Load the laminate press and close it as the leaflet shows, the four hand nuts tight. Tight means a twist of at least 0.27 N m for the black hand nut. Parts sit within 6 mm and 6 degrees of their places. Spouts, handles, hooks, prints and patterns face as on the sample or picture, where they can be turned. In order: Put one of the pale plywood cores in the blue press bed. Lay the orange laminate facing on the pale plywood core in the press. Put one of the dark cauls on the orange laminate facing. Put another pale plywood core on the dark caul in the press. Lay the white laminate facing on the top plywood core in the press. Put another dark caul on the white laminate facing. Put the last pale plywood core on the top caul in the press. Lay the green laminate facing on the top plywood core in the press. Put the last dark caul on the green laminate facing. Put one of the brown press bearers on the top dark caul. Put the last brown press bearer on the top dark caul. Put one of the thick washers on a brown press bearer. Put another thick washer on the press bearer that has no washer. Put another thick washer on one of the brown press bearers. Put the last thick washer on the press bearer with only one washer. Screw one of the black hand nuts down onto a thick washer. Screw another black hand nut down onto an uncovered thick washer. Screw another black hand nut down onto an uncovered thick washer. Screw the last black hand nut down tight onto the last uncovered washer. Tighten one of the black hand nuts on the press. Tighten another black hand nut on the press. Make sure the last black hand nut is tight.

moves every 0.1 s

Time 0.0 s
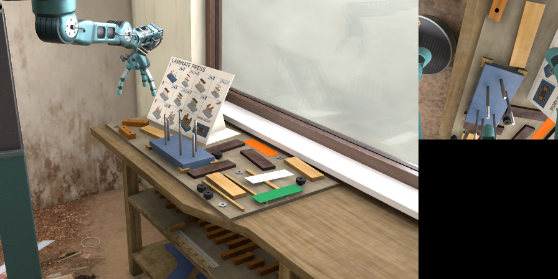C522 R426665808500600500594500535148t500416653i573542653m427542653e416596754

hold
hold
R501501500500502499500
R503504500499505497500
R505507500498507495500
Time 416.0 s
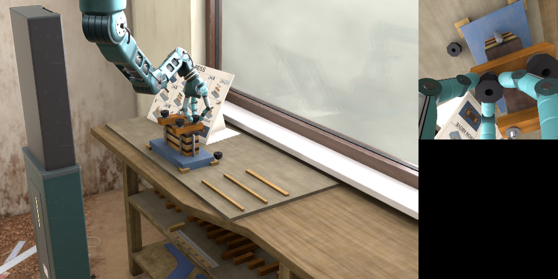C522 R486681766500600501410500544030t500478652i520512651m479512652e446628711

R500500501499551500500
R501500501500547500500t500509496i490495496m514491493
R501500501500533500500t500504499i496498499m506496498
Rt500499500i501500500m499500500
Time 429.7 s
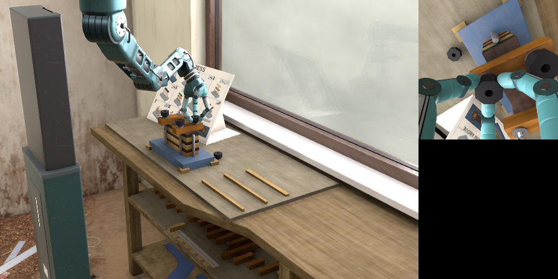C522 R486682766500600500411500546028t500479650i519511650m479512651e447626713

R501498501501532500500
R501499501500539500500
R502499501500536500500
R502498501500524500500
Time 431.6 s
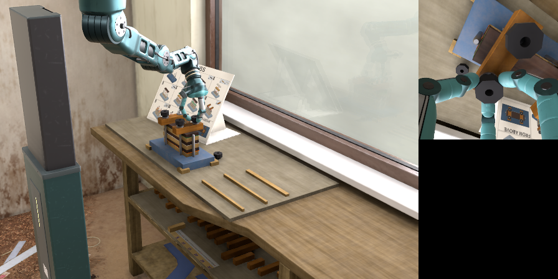C522 R486682766500600500448500586032t500478651i522512652m478513652e452611722

R502499501501500500500t500498499i501500499m499501499
R500500501501498500500t500498500i500500499m498501500
R500501501500493501500t500493500i503502499m495503500
R500501501500477501500t500492501i505503500m495503501
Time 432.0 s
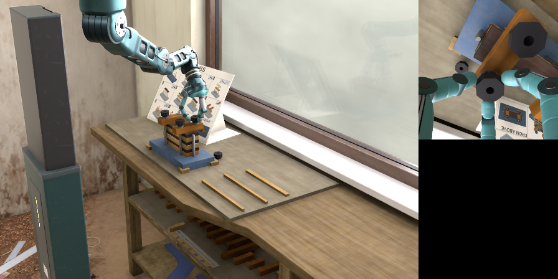C522 R486682767500600500441500581039t500473651i525514651m475514652e452613721

R500501500500461500500i506503501m495503501
R499501498500451500500t500496501
R499500498500447500500t500498501i502501501
R499500498500445499500
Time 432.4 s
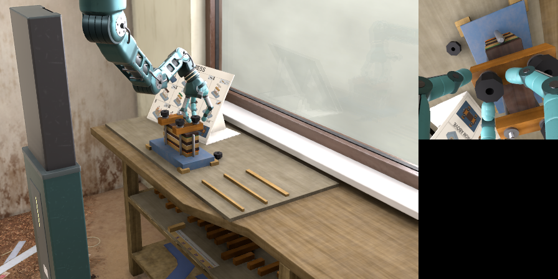C522 R486682767499600500402499522049t500468652i529517652m472516652e446628711

R500500499500444499500i499500500m502499500
R501500499500445500500t500506500i494497500m506496500
R501500499501447500500t500511500i490494500m510494500
R501500499501463499500t500511500i490494500m510495500
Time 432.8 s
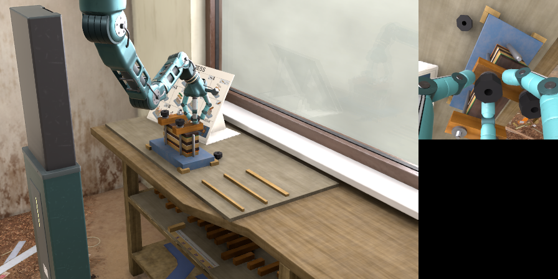C522 R486682766500600500415500447036t500475652i523513653m477513653e445638699

R500500500501484499500t500504500i496498500m505497500
Rt500499500i499499500m500500499
Rt500509496i489493494m514492493
Rt500518491i477487487m524486486
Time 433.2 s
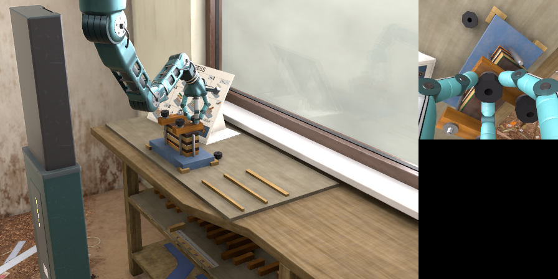C522 R486682767500600501419501442030t500477652i520512652m479512652e445640697

R501500499t500521490i475485485m527484484
Rm527484484
R500499499499506500500i475486485m528484483
R500499499499519500500
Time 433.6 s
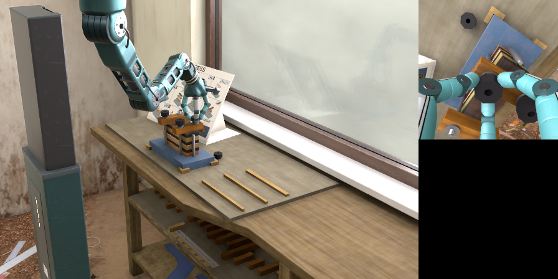C522 R486682767500600500415500447029t500478651i519511651m479512652e445639698

R500499499500531500500t500522489i473484483m530482481
R500499499500537500500t500524487i470483479m533481477
R500499500500533500500t500527485i467481476m536479474
R500499500500519500500t500526485
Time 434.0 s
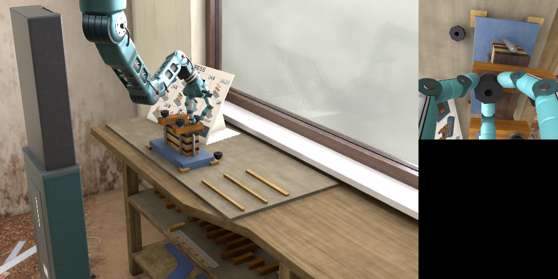C522 R486682766500600500401500490028t500479651i519511651m479512652e444635703

Ri467481477
Rt500525486i468482477m535479475
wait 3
R500499501
hold
hold
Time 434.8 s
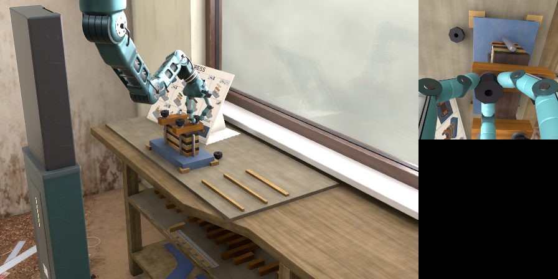C522 R486682766500600500400500491028t500479651i519511651m479512652e444635704

R500499501500517500500
R500499501500533500500
R500499501500539500500
R500499501500537500500
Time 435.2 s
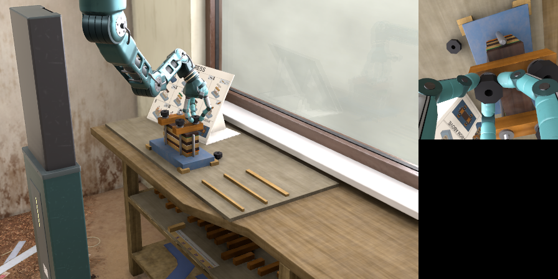C522 R486682766500600501405500531028t500479651i519511651m479512652e446630709

R500498502499525500500
hold
R501498502500504500500
hold
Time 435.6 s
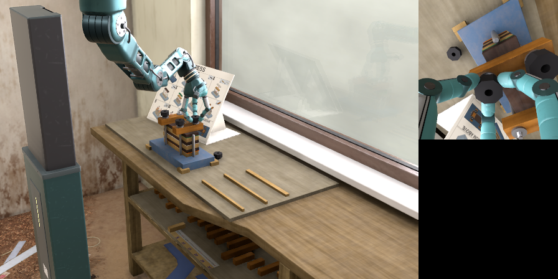C522 R486682766500600500410500544028t500479651i519511651m479512652e447626712

R501498501500505500500
R501499502500518500500
R501499502500531500500i467483477
R501499502500538500500i467483477
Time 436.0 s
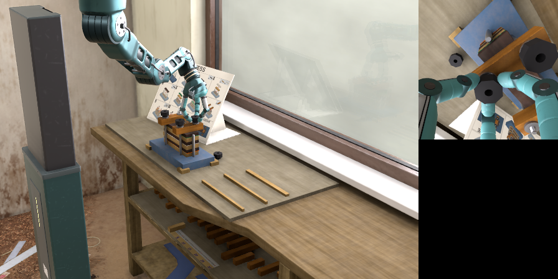C522 R485682766500600500425500566028t500479651i519511651m479512652e448622716

R501499502500538500500i467483477
R501498502500526500500i467483477
Ri467483477
Ri467483477
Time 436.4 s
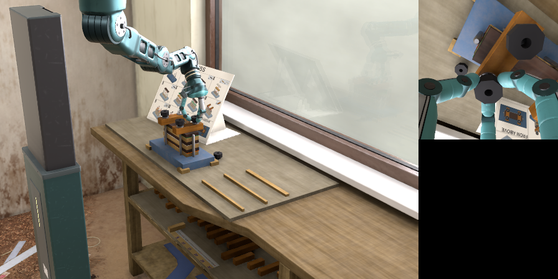C522 R485682766500600500445500584028t500479651i519511651m479512652e452612721

Ri467483477
R500500501500500500500i467483477
Ri467483477
Ri467483477
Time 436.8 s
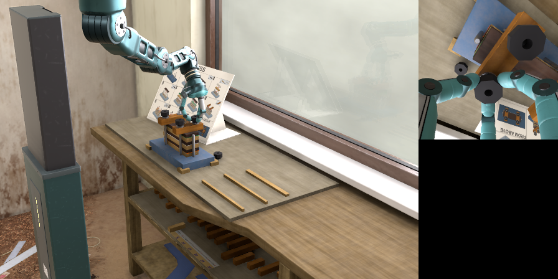C522 R485682766500600500444500583028t500479651i519511651m479512652e451613721

Ri467483477
Rt500522489i471485482m531482481
R501500501500504500500t500509496i487493494m514492494
R502499501500507500500t500499500i500500501m500500501
Rt500499500i501500500m499500500
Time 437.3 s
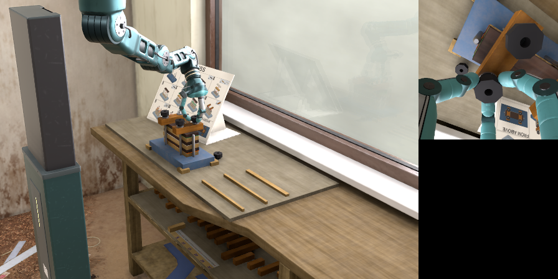C522 R485682766500600500447500585032t500477652i521512653m478512653e452611722

R502499502500502500500t500499500i501501500m499501500
R501500501500499500500t500499499m498501499
R500500500501497500500t500496500i502501499m496502500
R500500500501483500500t500491500i505503499m494504500
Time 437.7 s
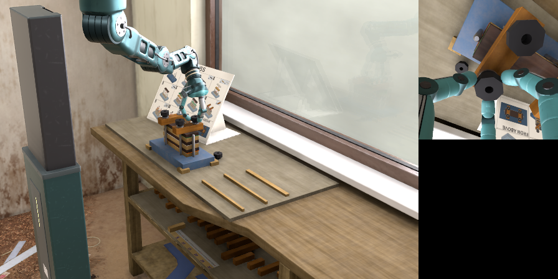C522 R486682767500600501444499583038t500474652i524514653m476514653e452612721

R500500500500466500500t500490501i506504499
R499501499499455500500t500494501
R499501498500449500500i502501501
R500500498500446500500t500501500
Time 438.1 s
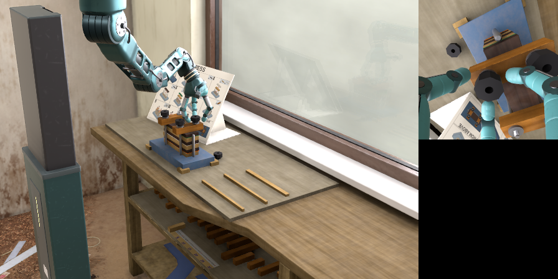C522 R486682767499600500404499529050t500466653i529517652m472516653e447627712

R500500499500445499500i499500500
R500500499500445499500t500505500i496498500m505497500
R500500499500445500500t500510500i492495500m510494500
R501500500501455500500t500512500i490494500m511494500
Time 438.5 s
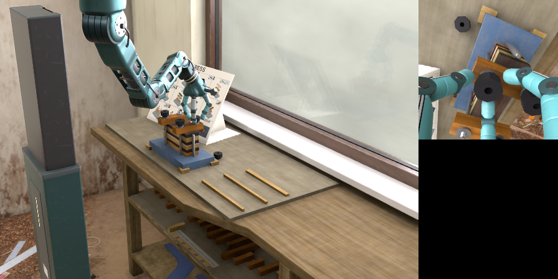C522 R486682767500600500412500452038t500473653i525514653m477513653e445638700

R501500500501476499500t500503499i496497498m504498498
Rt500511495i485491492m515491492
Rt500519490i474485484m526485483
Rt500524488i470482481m531482480
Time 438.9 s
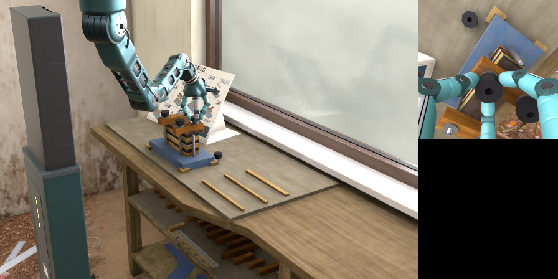C522 R486682767500600500419500442029t500478651i521512651m480512651e445639698

R501499500500507501500t500523487i469482479m532482478
R500499500500521501500t500526485i466480476m535480474
R500499500500533500500t500527484i465480474m537479472
R500499500500538500500
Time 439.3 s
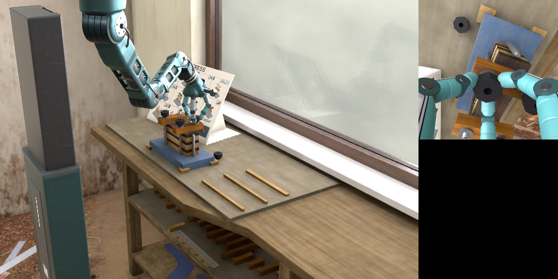C522 R485682767500600501405500470028t500477651i519511651m481511651e444638700

R502499500500533500500i466481475m535480473
R502498500499519500500
hold
hold
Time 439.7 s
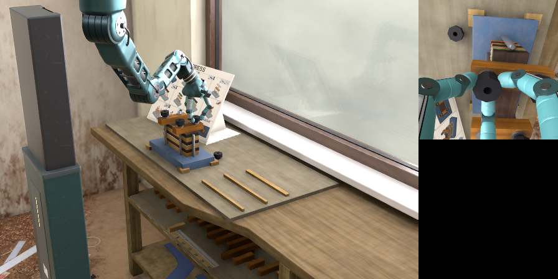C522 R485682767500600500400500490028t500477651i519511651m482511651e444635704

R502499499500517500500
R502499499500533500500
R502499499500540500500
R503499499500538500500
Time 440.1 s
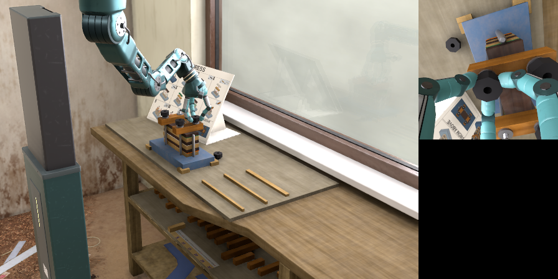C522 R485682767500600500405500530028t500477651i519511651m482510651e445630709

R503499498500525500500m533480474
R503498498500512500500
hold
Ri467480475m532480474
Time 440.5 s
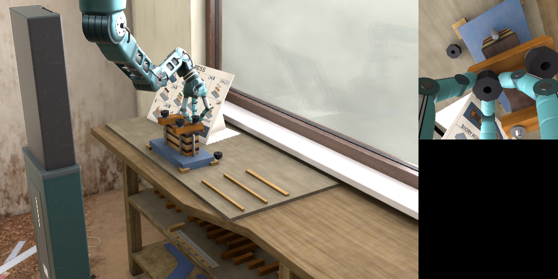C522 R485682767500600500409500542028t500476651i519511651m482510651e446626712

R502499498500506500500i467480475m532480474
R502499498500519501500i467480475m532480474
R502499498500533501500i468479476m532480475
R502499498500540501500t500530483i468479476m532479475
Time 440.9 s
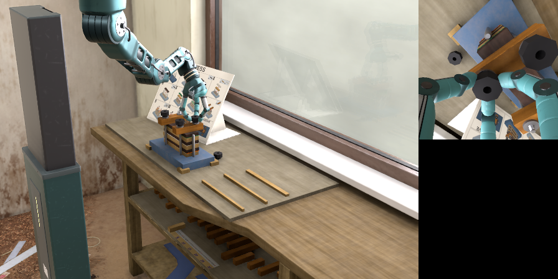C522 R485682767500600501425500566028t500476651i519511651m482510651e448622716

R502499498500539500500i468479476m532479475
R502499497499526500500i468479476m531479475
Ri468479476m531479475
R501499497500506501500i468478475m531479475
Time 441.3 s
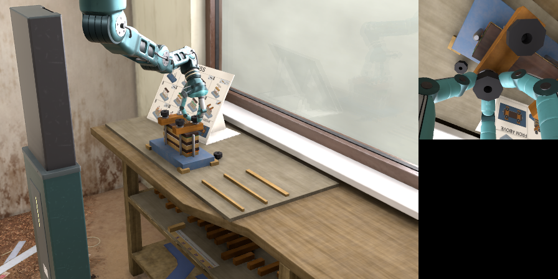C522 R486682767500600500445500583028t500476651i520512651m482510651e452611722

Ri467478475m531479475
Ri467478475m531479475
Rt500522488i473481482m524483483
R499499498500503500500t500507497i489493496m509494496
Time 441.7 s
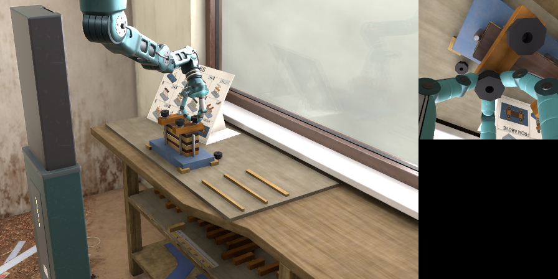C522 R486682767500600500447500585028t500478651i522512651m483510651e452610722

R499499498500503500500t500499500i499500500m499500500
Rt500498500i500500499m499501500
R499500499500500500500t500497500i500500499m499501500
R499500499500498500500t500497500i501501500m499500500
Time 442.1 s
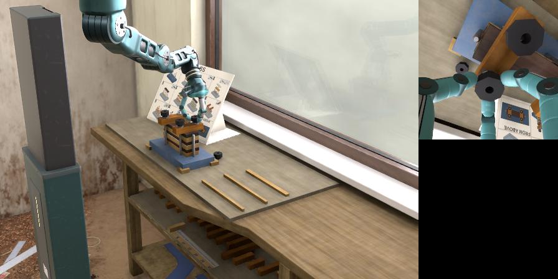C522 R486682767500600501447499585034t500475651i523513651m480512652e452611722

R500500500500495500500t500494500i504502500m495503499
R500500500500480500500t500494501i506503501m492505500
R499500500500465500500t500498502i501501501m497502501
R499500499500469500500t500506501i494497501m503498501
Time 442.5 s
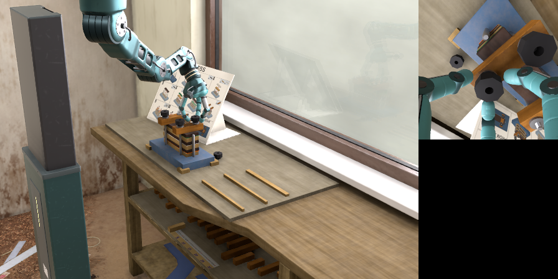C522 R486682767499600500422499563044t500470652i527515652m474515652e449619717

R500499499500484499500t500510501i490494501m509495501
Rt500505499i493496498m507496498
Rt500514494i481489490m518489491
Rt500519489i474485483m525485484
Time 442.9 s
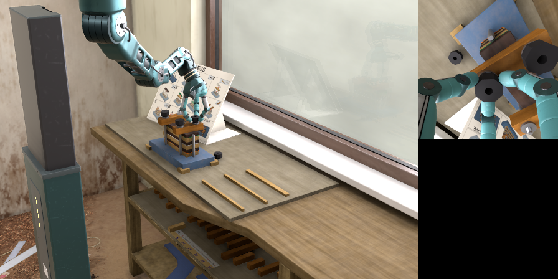C522 R486682767500600500417500556030t500478652i521512652m480512652e448623715

Rm524486485
Rt500522488i471483480m528484481
R501499501500508500500t500525485i466481475m533481475
R501499501500520500500t500527484i465480473m535480473
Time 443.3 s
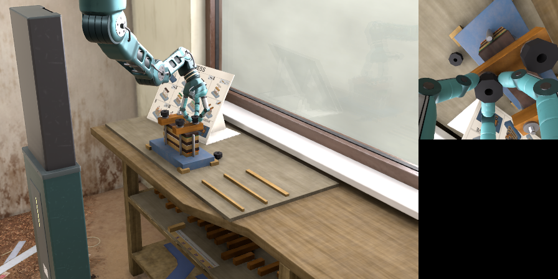C522 R486682766500600500422500563029t500479651i520512651m480511651e448622715

R501499501500527500500
R501499501500529500500m534480474
R501499499500523500500i466480475m532481476
R501499497
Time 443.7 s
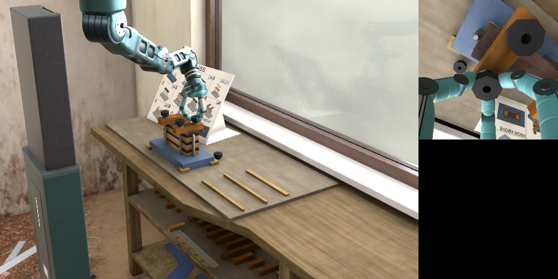C522 R485682768500600500445500583028t500475651i519511651m483510650e452612721

Ri467481476m530483477
hold
R500499499500500500500
Ri468480476m530482477
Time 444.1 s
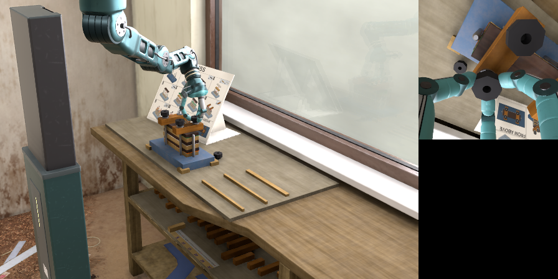C522 R485682767500600500443500582028t500475651i519511651m483510650e452611722

Ri468480476m529482477
Ri468479476m529482477
Ri468479476m529481477
R500500500500500500500t500531483i469479476m529481478
Ri469479476m529481478
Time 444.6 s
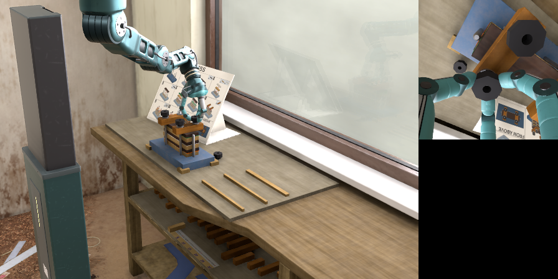C522 R485682767500600499442501581027t500475651i519511651m483510650e451611722

Ri469478476m529481478
Ri469478476m528481478
R500499499500503500500t500520491i480486488m518488488
R501499498501506500500t500503499i496497499m503498499
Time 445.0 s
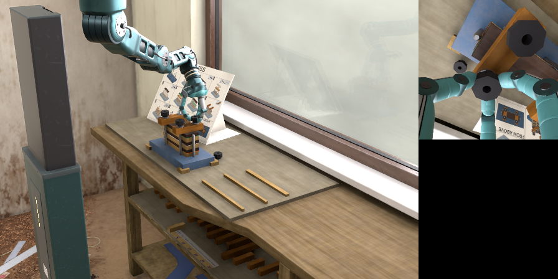C522 R485682767501600500443501582028t500475651i519511651m483510650e451611722

R501498497501507501500t500499500i501500500m499500500
Rt500499500i501501500m499501500
R501499497500503500500t500499499i501501499m499500499
R501500498t500498499i501501499m500500499
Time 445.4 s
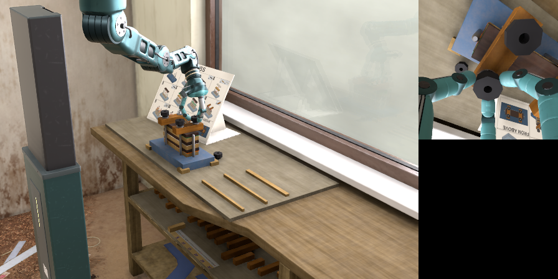C522 R486682767500600500447500585034t500473651i522513651m479512651e452611721

Rt500494500i505503500m494503500
Rt500495501i507504501m492505501
Rm491505501
Rt500498501m495503501
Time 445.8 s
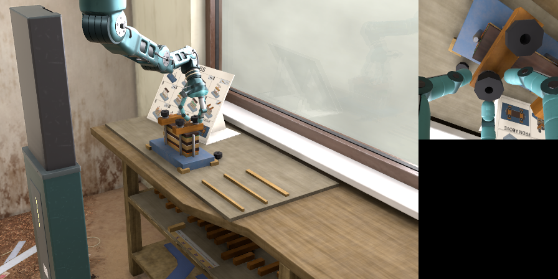C522 R486682767500600500448500585048t500468652i528516652m472516652e452611722

Rm499501501
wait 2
R500499500
R500497500500497500500
R500493500500489500500
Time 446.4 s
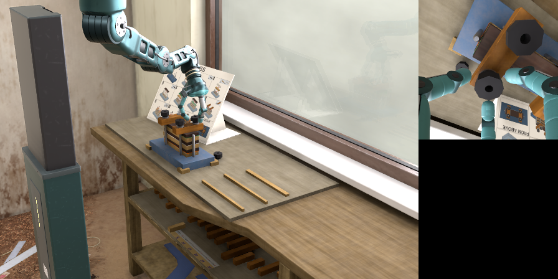C522 R486681767500600500445500583050t500467652i529517652m471517653e452612721

R500487500500483500500
R499480500500481500500
R499480499502483498500t500502500i498499500m502499500
R499488498509488494500t500504499i495497499m506496498
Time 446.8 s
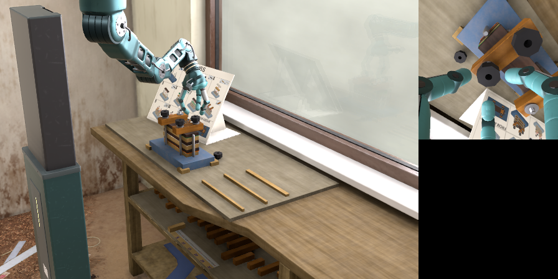C522 R486673767502600503426499567048t500468652i528516652m472516653e449620717

R499496495510490495500t500501500i500500501m501499500
R499499494499485500500t500502500i498499500m503498499
R499500494490478504500t500500501i501500501m498501501
R499500493491473503500
